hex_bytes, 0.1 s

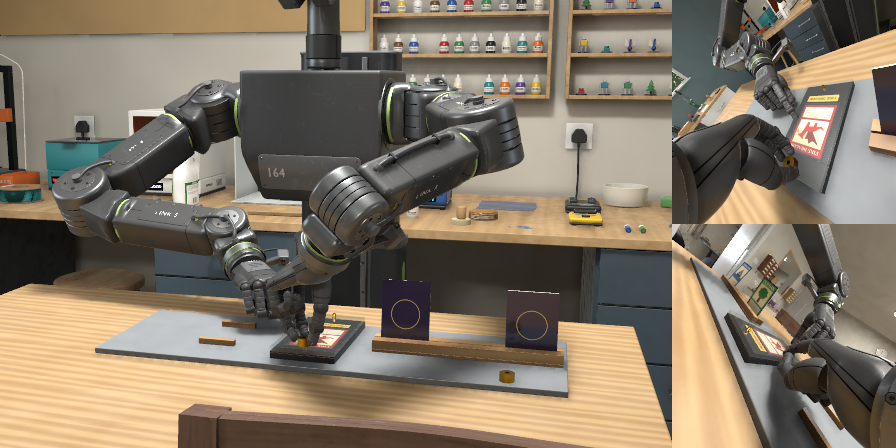R -80 349 1117, 20 89 -41, 38 -45 -81, 0, tips 28 65 79, 24 92 102, 4 34 54, -8 32 50, -19 31 46. L -37 313 1002, 0 100 1, 64 0 -76, 13, tips 13 -27 105, 21 -52 105, 4 -53 105, -8 -34 48, -18 -35 43. Base. Camera 354, 0 17 99, 100 0 0

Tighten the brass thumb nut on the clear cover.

800800800800800800FFF800800800800800800800800800800800800800800800800800800800800800CB68018127F88017EF7FF8007F0809800800800800800800800800800
